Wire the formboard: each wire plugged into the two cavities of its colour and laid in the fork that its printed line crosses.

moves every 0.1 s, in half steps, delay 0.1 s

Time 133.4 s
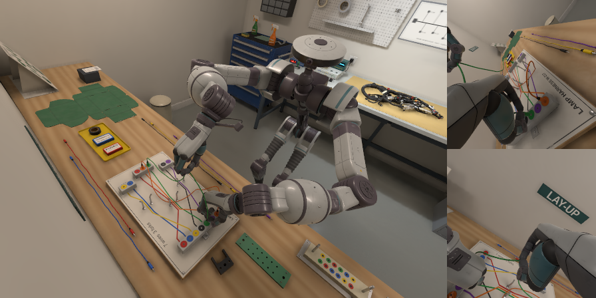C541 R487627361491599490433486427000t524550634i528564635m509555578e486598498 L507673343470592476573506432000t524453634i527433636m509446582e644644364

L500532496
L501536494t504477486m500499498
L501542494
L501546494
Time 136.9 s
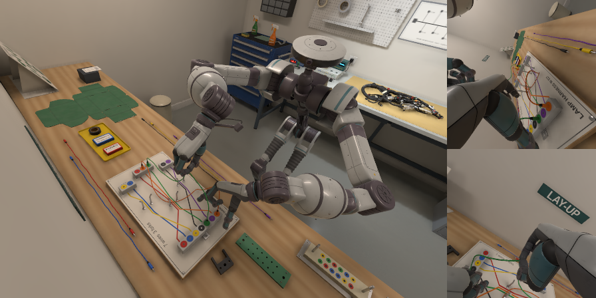C541 R487627361491599490433486427000t524550634i528564635m509555578e486598498 L512664347452580463573512433083t523512653i522372653m509446593e663647362

Li500499500
hold
L502498501t500499501i500505502
L508492506t500495501i500505501
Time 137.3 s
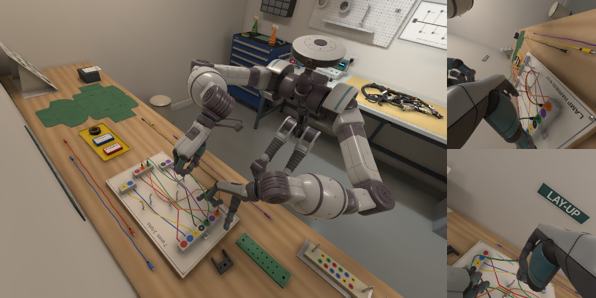C541 R487627361491599490433486427000t524550634i528564635m509555578e486598498 L512664347452580463573512433085t521514652i522371653m509446593e663647362

L518482512i500504501
L539466521t500498501i499502501
L556450530t500498501i499500501
L571436538i500501500
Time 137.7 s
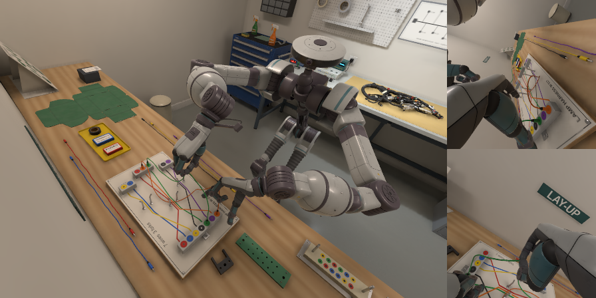C541 R486627361491599490433486427000t524550634i528564635m509555578e486598498 L519657351452580462573512433078t522509653i521376654m509446593e669644361

L579428540i500502500e573466496
L585428536500502500500t500496500i500505500e576462498
L583432531t500493500i500508500
L574444523t500491500i500510500
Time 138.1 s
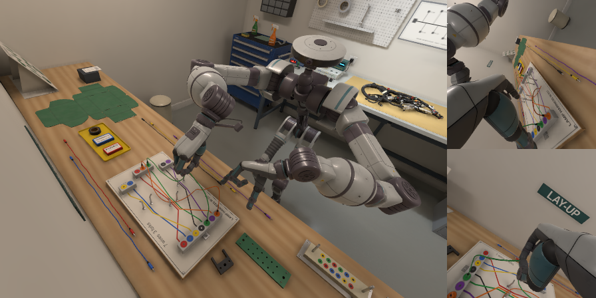C541 R487627361491599490433486427000t524550634i528564635m509555578e486598498 L536642358452579462573512433070t522504654i521382655m509446593e685637360

L560458516t500490499i500510500
L541472508t500490499i500510500
L525482504t500490500i500510500
L512492499t500490500i500511500
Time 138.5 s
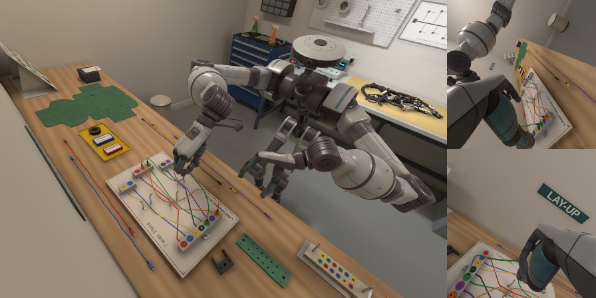C541 R487627361491599490433486427000t524550634i528564635m509555578e486598498 L546636361452579462573512432052t522492653i521395655m509446593e692634361

Lt500489500i500511500
Lt500490500i501511500
R500502496 Lt500490500i501511500
R504510484503500499500 Lt500490500i501511500
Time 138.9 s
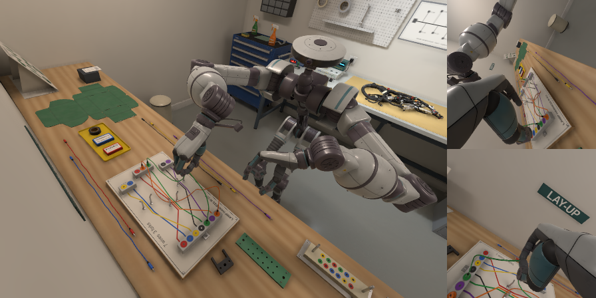C541 R487627361491599490433486427000t524550634i528564635m509555578e486598498 L546635360452579463573512432032t522480653i522409655m509446593e693634361

R508522468504500497500 Lt500491500i501511500
R517540439507500495500 Lt500491500i500504500
R524556417509500491500 Lt500490500i500504500
R521566423509500491500 Lt500498499i500504499m500500499
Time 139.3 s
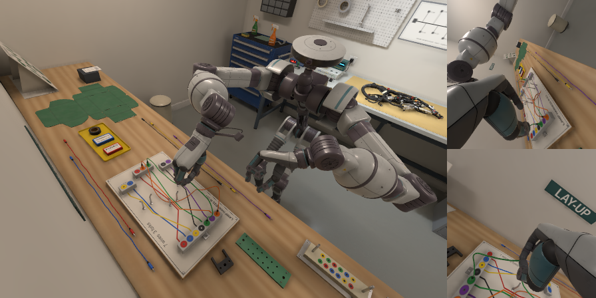C541 R490635350495600495433493427000t524550634i528564635m509555578e493600486 L546635361452579462573512432017t522468653i523417655m509446593e693634361

R509570448506500494500 Lt501487497i503517496m500500497
R493572487 Lt500499500i500501500m499500500
R481570515500500500500 Lt500499501m500500501
R477572526 Lt500498500i500500501m500500501
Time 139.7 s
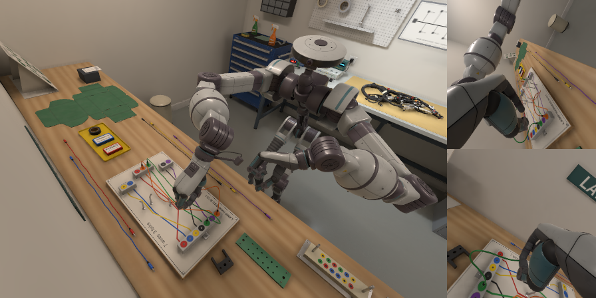C541 R489649345498600498432497426000t524550634i528564635m509555578e495607481 L546635360452579463573512432009t522463653i524423654m508446593e693634361

R481570526 Lt502483495i503518495m500500496
R491572534 Lt500499500i499500500m500501500
R502564544 Lt499505502i498492502m500500501
R519554562 Li498487503
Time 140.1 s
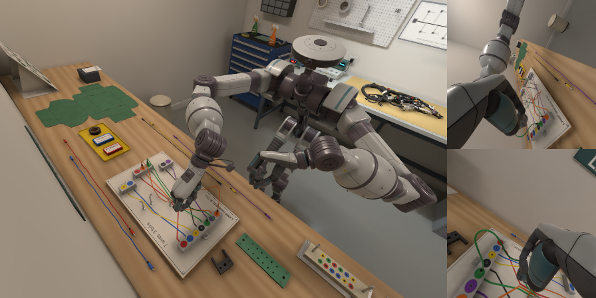C541 R487664352498600498432497426000t524550634i528564635m509555578e490614488 L546636360452579463573512432002t522459652i524426654m508446592e693634361

R532540576
R535532591
R529528599
R517530591
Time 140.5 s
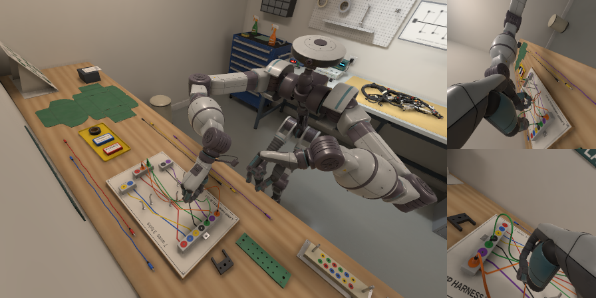C541 R494671370497600497432496426000t524550634i528564635m509555578e482618503 L546635360452579463573512432009t521463654i523421655m508446593e693634361

R510536575
R506548548
R504554527
R501550512
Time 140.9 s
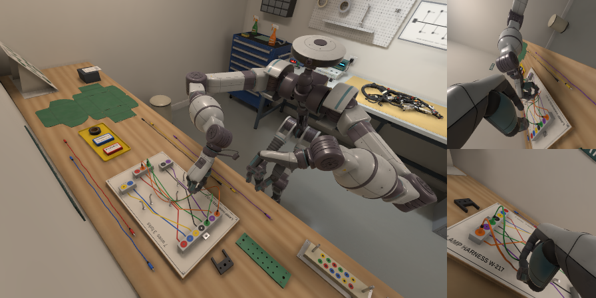C541 R496680381498600497432496426000t524550634i528564635m509555578e479622513 L546635361452579463573512432010t521463654i523421655m508446593e693634361

R499538506t504522486
R499520502t503514491i503489491m500500503
R500506500t501497497i499506497m500499507
Rt501485501i498518500m500499513
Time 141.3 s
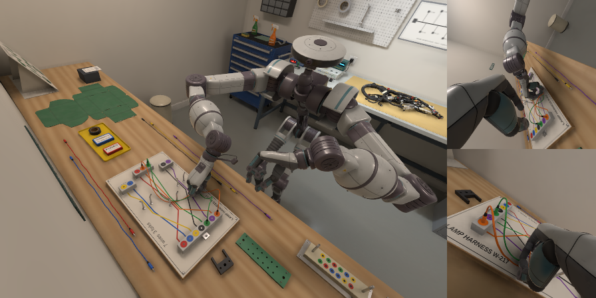C541 R495685382498600498432497426000t523550633i528566634m509555581e479625514 L546635360452579463573512432010t521463654i523421655m508446593e693634361

R500500500t501481501i498519501
Ri498514502
Rt500494500i499505501m500500503
hold
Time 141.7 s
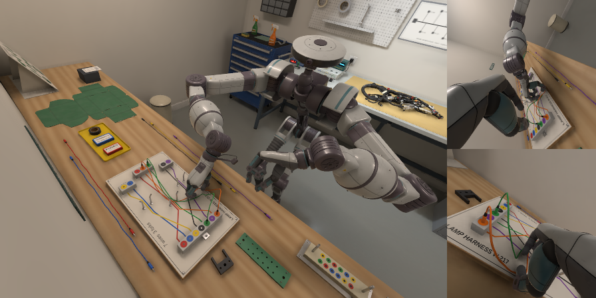C541 R495685382498600498432497426017t524532634i525584635m509554592e479625514 L546635360452579463573512432010t521463654i523421655m508446593e693634361

Ri500499500
hold
hold
R498498499
R496498498
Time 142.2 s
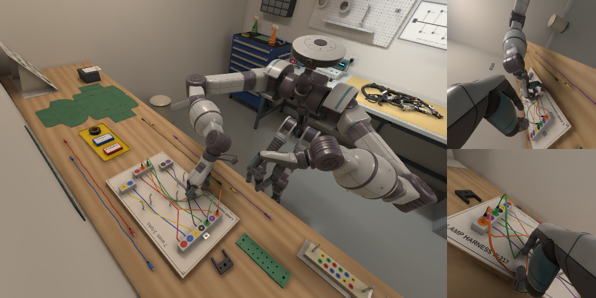C541 R495685382498600498432497426016t524532634i525584636m509554593e479625514 L546635360452579463573512432010t521463654i523421655m508446593e693634361

R497496496
R497494496
R499488497
R500484500
